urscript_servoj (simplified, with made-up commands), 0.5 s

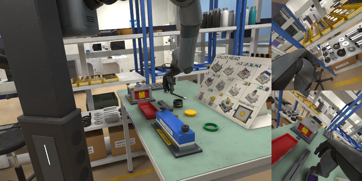R joints -28 81 -28 98 -37 14 87, 344 -406 97, -1 0 -100, 84 54 -1, 40, tips 16 18 124, 26 75 125, 6 75 124, -13 40 67. L joints -39 49 -24 120 -19 -59 96, 301 375 88, 0 -1 -100, -71 -70 1, 12, tips 16 -32 123, 25 -61 124, 6 -61 125, -13 -40 67. Torso joints 861. Base. Camera -589 -522 377, 91 31 -28, 30 -95 -8
right: servoj([-0.4802, 1.4107, -0.4888, 1.7051, -0.6395, 0.2465, 1.5245])
right: rq_move(149)
right: set_thumb([0.016, 0.018, 0.124])
right: set_index([0.026, 0.075, 0.125])
right: set_middle([0.006, 0.075, 0.124])
right: set_ring([-0.013, 0.040, 0.067])
left: servoj([-0.6858, 0.8618, -0.4144, 2.1017, -0.3306, -1.0266, 1.6814])
left: rq_move(222)
left: set_thumb([0.016, -0.032, 0.123])
left: set_index([0.025, -0.061, 0.124])
left: set_middle([0.006, -0.061, 0.125])
left: set_ring([-0.013, -0.040, 0.067])
set_torso([0.861])
set_base([0.000, 0.000, 0.0000])

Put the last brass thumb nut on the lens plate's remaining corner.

right: servoj([-0.8904, 1.2311, -0.1861, 1.6588, -0.6080, 0.4907, 1.0860])
right: rq_move(148)
right: set_thumb([0.017, 0.019, 0.124])
right: set_middle([0.006, 0.076, 0.124])
right: set_ring([-0.013, 0.040, 0.066])
left: servoj([-0.6855, 0.8614, -0.4148, 2.1017, -0.3315, -1.0274, 1.6814])
left: set_middle([0.006, -0.061, 0.124])
set_base([0.000, 0.000, -0.0003])
